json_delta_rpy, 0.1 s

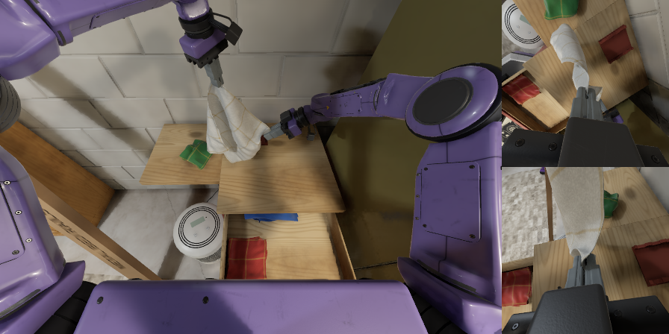R 596 -66 1082, 4 79 -61, 100 -4 1, 6. L 594 95 1291, 20 -10 -97, 74 -64 22, 2. Base. Head 0 54. Camera 123 0 1531, 58 0 -81, 0 -100 0

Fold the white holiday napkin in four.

{"right": {"position": {"x": 4.6, "y": -6.2, "z": 5.8}, "rotation": {"roll": -1.9, "pitch": -0.2, "yaw": 0.2}, "grip": 0.00}, "left": {"position": {"x": 0.3, "y": 0.6, "z": 0.0}, "rotation": {"roll": -1.7, "pitch": 0.5, "yaw": 2.3}, "grip": 0.00}}
